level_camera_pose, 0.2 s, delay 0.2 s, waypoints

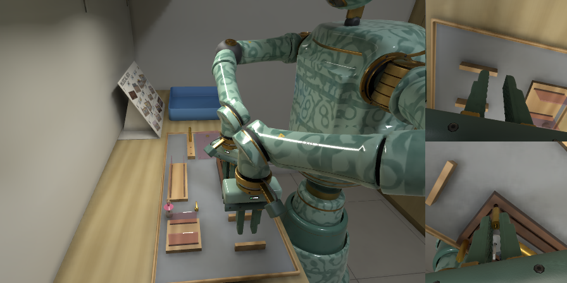R 64 478 618, 0 100 -1, -83 1 55, 10. L 87 436 388, 1 100 0, -99 1 -11, 20. Base. Camera 570, 1 49 87, 100 -3 0
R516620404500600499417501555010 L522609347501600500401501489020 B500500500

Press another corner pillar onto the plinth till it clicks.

R516622404500600499417500555000 L522609347501600500400501490020 B499500500
